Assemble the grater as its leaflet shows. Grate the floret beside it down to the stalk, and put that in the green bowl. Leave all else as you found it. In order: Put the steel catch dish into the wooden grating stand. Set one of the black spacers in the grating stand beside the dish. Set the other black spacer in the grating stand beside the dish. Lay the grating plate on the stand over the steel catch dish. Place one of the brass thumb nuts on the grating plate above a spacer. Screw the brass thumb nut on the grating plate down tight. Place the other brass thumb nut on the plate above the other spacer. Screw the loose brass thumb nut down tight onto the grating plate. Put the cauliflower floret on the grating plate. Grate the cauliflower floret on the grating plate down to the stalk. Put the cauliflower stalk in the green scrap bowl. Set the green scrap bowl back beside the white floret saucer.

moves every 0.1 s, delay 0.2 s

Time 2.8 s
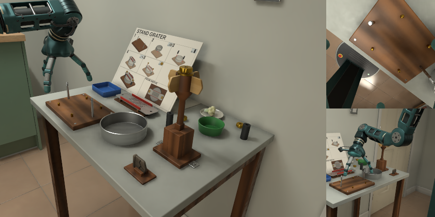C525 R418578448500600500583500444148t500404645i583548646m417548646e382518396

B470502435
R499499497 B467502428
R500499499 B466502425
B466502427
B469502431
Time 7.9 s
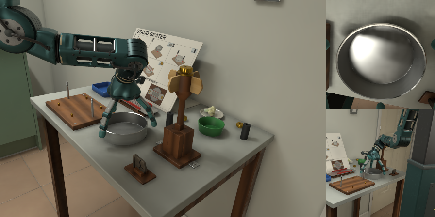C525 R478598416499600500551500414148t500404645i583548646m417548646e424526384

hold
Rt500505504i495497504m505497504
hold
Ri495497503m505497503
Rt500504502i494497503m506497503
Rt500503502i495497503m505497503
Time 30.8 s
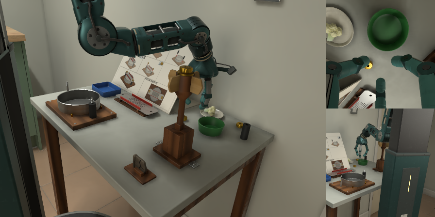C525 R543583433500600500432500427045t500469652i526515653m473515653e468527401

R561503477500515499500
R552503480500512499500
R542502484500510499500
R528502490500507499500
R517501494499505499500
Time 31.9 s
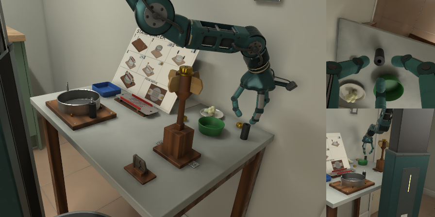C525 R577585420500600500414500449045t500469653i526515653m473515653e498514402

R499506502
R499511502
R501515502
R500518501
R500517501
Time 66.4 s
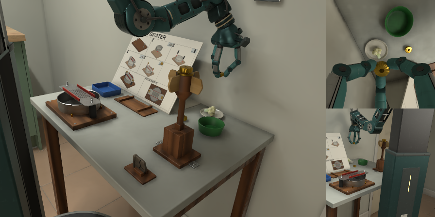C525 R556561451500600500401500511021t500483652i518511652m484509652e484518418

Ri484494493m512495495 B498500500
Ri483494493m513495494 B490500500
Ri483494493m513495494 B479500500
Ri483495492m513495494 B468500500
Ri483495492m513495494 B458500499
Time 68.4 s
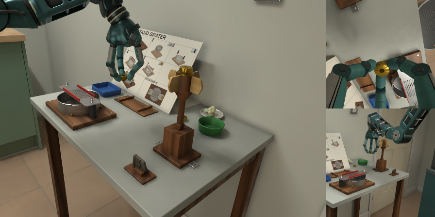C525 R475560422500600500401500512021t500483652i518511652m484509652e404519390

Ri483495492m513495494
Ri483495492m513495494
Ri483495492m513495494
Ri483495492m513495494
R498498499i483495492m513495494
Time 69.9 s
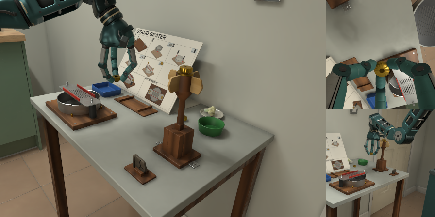C525 R471562421497600504402497519021t500483652i518511652m484509652e401518388

R488517510516535515500t499510495i482496492m513495494
R489517511516539516500t499510495i482496492m513495494
R492514512515541516500i482496492m513495494
R496512511513542516500i482496492m513495494
R499509511511542515500i482496492m513495494
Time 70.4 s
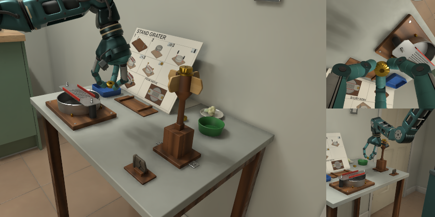C525 R465570427485592535431464563021t500483652i518511652m484509652e404517386

R501507510509542515500i482496492m513495494
R502506508507542515500i482496492m513495494
R504506506505542514500i482496492m513495494
R505506504504542514500i482496492m513495494
R505506502502542514500t499510496i482496492m513495494
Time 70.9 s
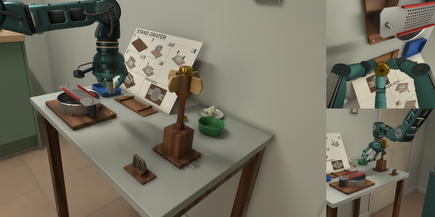C525 R465574432495582557493443582021t500483652i518511652m484509652e407516386

R503505500500542515500t499510496i482496492m513495494
R501505498498541516500i482496492m513495494
R499505497497541516500t499510495i482496492m514495494
R496505497495542516500t499510495i482496492m514495494
R492504497493542517500t499510495i482496492m514495494
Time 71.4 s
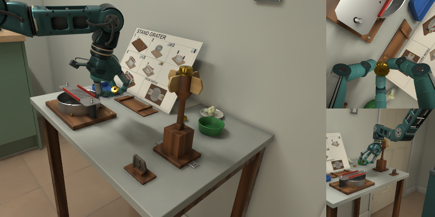C525 R467577433517583554563449559021t500483652i518510652m484509652e409515385

R486502497492542518500t499510495i482496492m513495494
R482500498491542519500t499510495i482496492m513495494
R476498500489541519500t499510496i482496492m513495494
R473495502488539519500t499510496i482496492m513495494
R472494503489534517500t499510496i482496492m513495494
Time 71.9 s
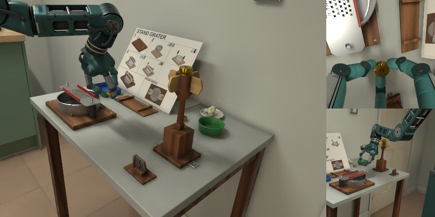C525 R461579431519595524598481494021t500483652i518511652m484509652e408515387

R476494504490528514500t499510495i482496492m514495494
R482495504493519510500t499510495i482496492m514495494
R489495503496512506500t499510495i483496492m514495494
R494498501498506503500t499510495i482496492m513495494
Rt499510496i482496492m513495494
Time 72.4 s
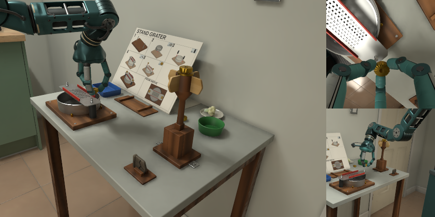C525 R449576432503600502587499451021t500483652i518511652m484509652e406515389

Rt499510496i483496492m513495494
Rt499510496i483496492m513495494
Rt499510495i483496492m514495493
R500502500t499510495i483496492m514495493
R500506500t499510495i483496492m514495494
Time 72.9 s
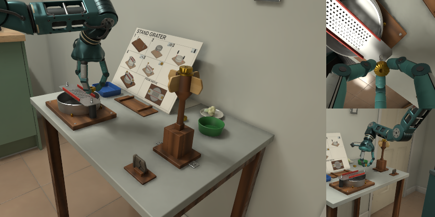C525 R448576432500600500584500446021t500483652i518510652m484509652e406516389

R499511500t499510495i483496492m513496494
R499513500t499510495i483496492m513496494
R500512500t499510495i483496492m513496494
R500509500t499510496i483496493m513496494
R500508500t499510496i483496493m513496494
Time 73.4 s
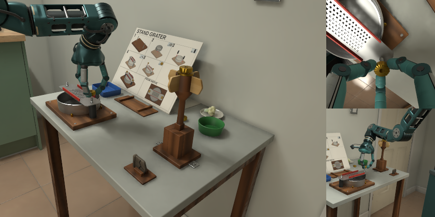C525 R447580432500600500584500446021t500483652i518511652m484509652e406515390

R500508500t499510496i483496493m513496494
R500506500t499510495i483496492m514495493
R500503500t499510495i483496492m514495493
R500501500t499510495i483496492m513496494
Rt499510495i483496492m513496494
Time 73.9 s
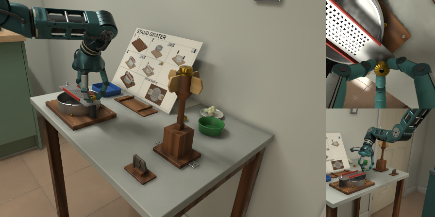C525 R448584432500600500584500446021t500483652i518511652m484509652e406515390

R500500500t499510496i483496493m513496495
Rt499510496i483496493m513496495
R500500500500503500500t499510496i483496493m514496494
R500500500500514500500t499510495i483496492m515495493
R500500500500528500500t499510495i483496492m514496493
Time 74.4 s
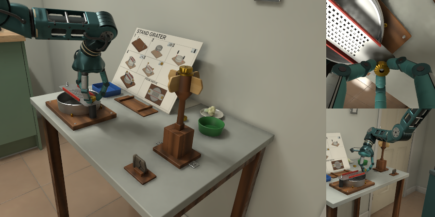C525 R448584432500600500584500446021t500483652i518511652m484509652e406515390

R500499500500543500500t499510495i483496492m513496493
R501500500500553500500t499510495i483496493m513496494
R501500501500559500500t499511495i483496493m513496494
R501499500500560499500t499511495i483496493m513496494
R501500500500560499500t499511495i483496493m512496494
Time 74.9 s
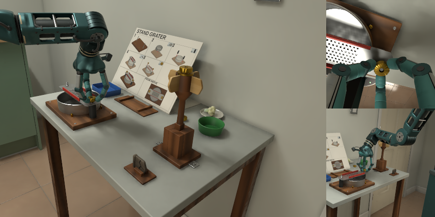C525 R448584432499600500534500406021t500483652i518510652m485509652e395522383

R501500500500557499500t499511495i483496493m514496494
R501499500500545499500t499511495i483496493m513496494
R501499499501531499500t499511495i484496493m513496494
R501499499501517500500t499511495i483496493m514495494
Rt499511495i483496493m513496494
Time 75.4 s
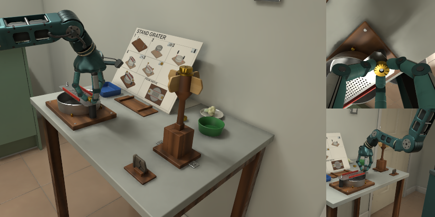C525 R448584433500600500446500416021t500483652i518510652m484509652e384526380

Rt499511495i483496493m513496494
Rt499511496i483496493m514495494
Rt499508497i488497495m511497496
Rt500503499i496499499m504499499
R500500499t500499500i501500500m499500500
Rt500499500
Rt500498499i501501499m499501499
R500500500499500500500t500498499i502501499m498501499
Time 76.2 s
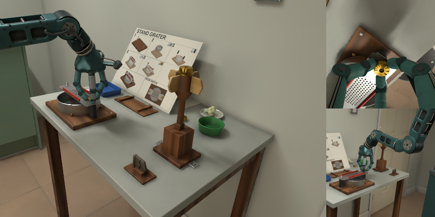C525 R448584433500600501438501422025t500481653i519511653m483510653e384526380

R500500500t500494499i505503500m495503499
Rt500494500i503502501m495503500
Rm497502500
hold
R499500500500498500500i499500500
R499500499500487500500
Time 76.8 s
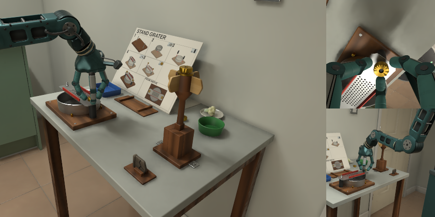C525 R448584433500600500438500422036t500474652i523513653m477513652e384526380

R500500498500474500500
R500500498500460500500
R500500499500450500500
R501500500500446500500
R502500501500445501500
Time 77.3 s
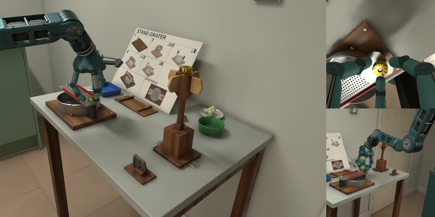C525 R448584432500600499466499406036t500474652i523513653m477513652e386526380

R501500501500445501500
R501499501501445500500
R500500500500445500500
R500499500500447501500
R500499500500458501500
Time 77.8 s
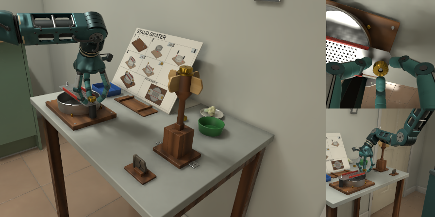C525 R448584432500600500558500418036t500474652i523513653m477513652e401519386

R500499500500471501500
R500500500500485500500
Rt500502500i497498500m502499500
Rt500504500i495497500m504498500
Rt500504500
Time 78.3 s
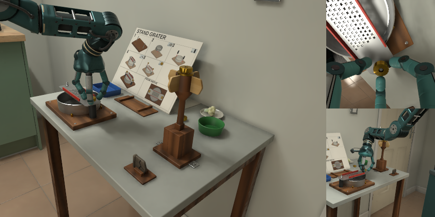C525 R448584432500600500595500470036t500474652i523513653m477513652e410511393

Rt500504500i495497500m504498500
Rt500504500i499500499m504498500
Rt500504500i500500499m504498500
Rt500499500m504498500
Rt500502499i495497499m503498499
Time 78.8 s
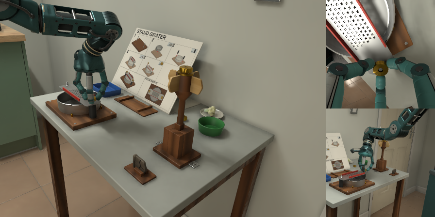C525 R448584432500600500595500470025t500480652i518511653m483510652e410511393

Rt500506497i490494496m507496496
Rt500508497i489493495m509495495
R499500500500502500500
R499500500500513500500
R500500500500526500500
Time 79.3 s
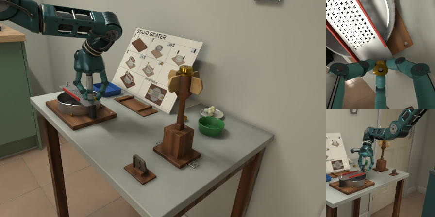C525 R448584432500600500595500470022t500481652i517510652m484509652e410511393

R500500500500540500500
R500500500500549500500
R500500500500554500500t500508497i489494495m509494495
R500500500500555500500t500509496i487493494m511494494
R500500500500555500500t500510495i486492493m512493493
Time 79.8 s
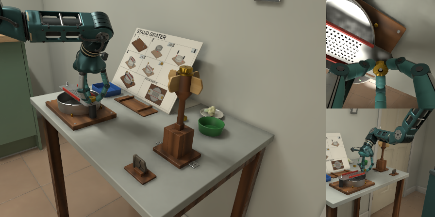C525 R448584432500600500561500421022t500481652i517510652m484509652e403517387

R500500500500555499500
R500500499500555499500
R500500499500553499500t500510496
R500500500500542500500
R500500500500529500500
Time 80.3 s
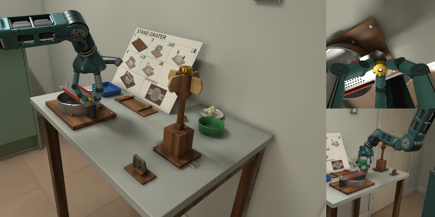C525 R448584432500600500469500405021t500481652i516510652m485509652e388525380

R501500500500515500500
hold
hold
hold
Rt500505498i493496497m506496497
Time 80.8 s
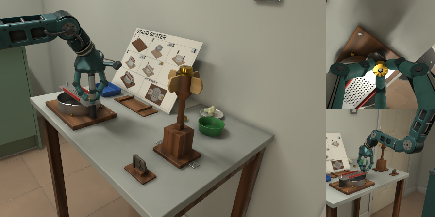C525 R448584432500600500438500422021t500481652i517510652m484509652e384526380

Rt500499500i499500500m501500500
Ri501500500m499500500
Rt500498500i501501500m499501500
Rt500498500i502501500m499501500
Rt500497500i502501500m498501500
Rt500497500i503502500m497502500
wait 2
Rt500499500i501501500m499501500
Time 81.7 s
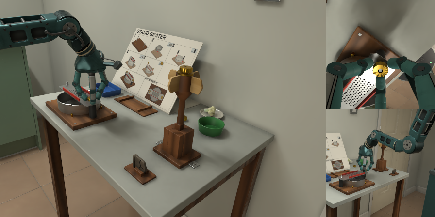C525 R448584432500600500438500422031t500476652i520512652m480512652e384526380

R499500500500493500500m499501500
R499500500500481500500t500499500
R500500499500467500500
R500500499500455500500
R501500500500448500500
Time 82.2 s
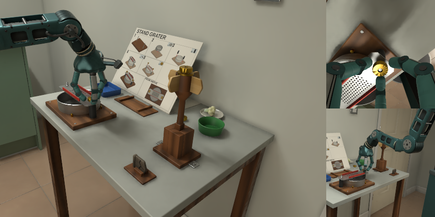C525 R448584432500600499459499409034t500474652i522513652m478513652e386526380

R501499501501445500500
R501499501501445501500
R501500500500445501500
R501500500500445500500
R500500500500445500500
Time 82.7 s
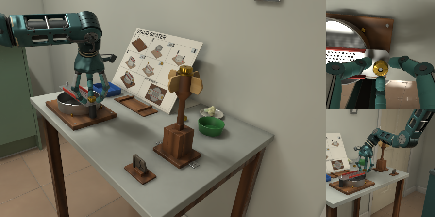C525 R448584432500600500549500413034t500474652i522513652m478513652e399520385

R500499501500452500500
R500499501500464501500
R500499500500478501500
hold
Rt500504500i496497500m504498500
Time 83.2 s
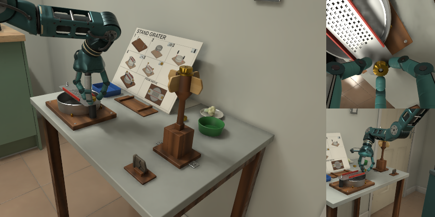C525 R448584432500600500595500468034t500474652i522513652m478513652e410511393

hold
Rt500504500i496497500m504498500
Rt500504500i495497500m504498500
Rt500504500i500500499m504498500
Rt500504500i500500499m504498500
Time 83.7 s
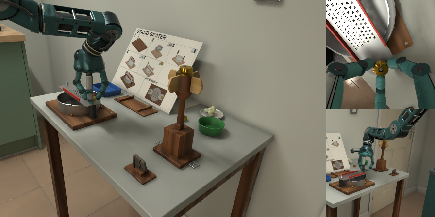C525 R448584432500600500595500470026t500479652i519511653m482511652e410511393

Rt500502499i495497498m503498498
Rt500505497i489494496m507496496
Rt500507497i487492495m509495495
Rt500507497i488493495
R500500500500507500500i489494495
R500500500500519500500
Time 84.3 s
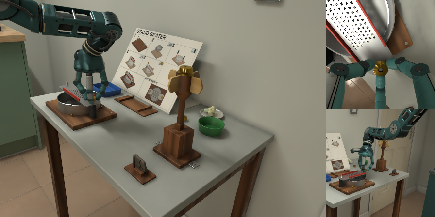C525 R448584432500600500595500469022t500481652i517510653m484509652e410511393

R500500500500533499500
R500500499500545499500
R500500499500552500500
R500500500500555500500t500508496i488493494m510494495
R500500500500555500500t500509496i487492493m511494494
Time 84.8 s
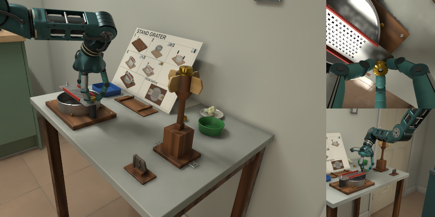C525 R448584432500600500575499434022t500481652i517510653m484509652e404517388

R500500499500555500500t500510495i486492492m513493493
R500500499500555500500i486492493
R500500499500555499500
R500500500500548499500
R500500500500536499500
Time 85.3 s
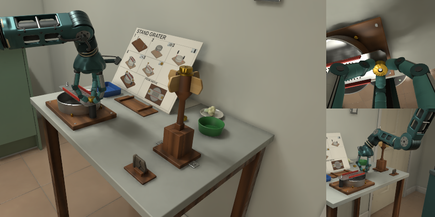C525 R448584432499600500478499402021t500481652i516509652m484509652e387526380

R500500500500521499500t500509497i488493495m510494495
R500500500500509500500t500507498i490494496m508495496
Rt500507497
hold
R500500499500500500500
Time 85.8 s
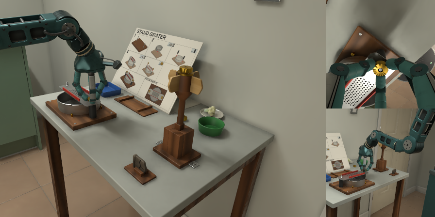C525 R448584432500600500438500422022t500481652i517510653m484509652e384527380

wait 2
Rt500504499i495497498m504498498
Rt500501500i500500501m501500500
Rt500499500i501501500m499500500
Rt500499500i501501500m499501500
Rt500498499i502501499m498501499
Rt500497500i502501500m498501500
R500500500t500495500i504503500m496502500
Rt500497500
hold
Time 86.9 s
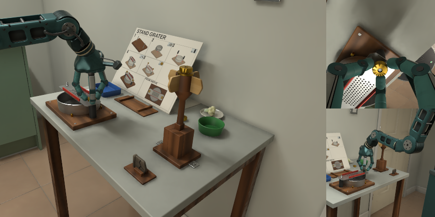C525 R448584432500600500438500422028t500477652i519511653m481511652e384527379

hold
R500500500500493500500i500500499
R500500500500481500500
R500500500500467500500
R500500500500454500500m499500500
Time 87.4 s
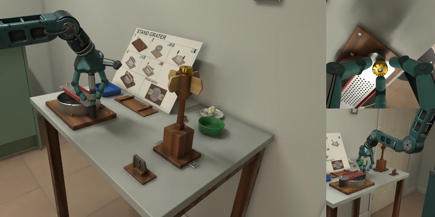C525 R448584432500600500440500420035t500474652i522513653m478513652e384526379

R501500500500447500500
R501499500500445500500
R501499500500445500500
R501500500500445501500
R501500501500445501500
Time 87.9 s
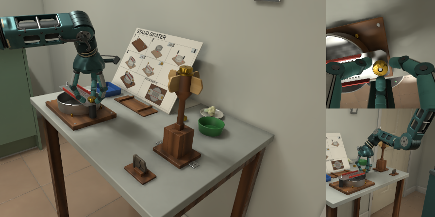C525 R448584432500600499523499403035t500474652i522513652m478513652e396522383

R501500501500445501500
R500499501500452501500
R499499500500465501500
R499500500500479500500
R500500500
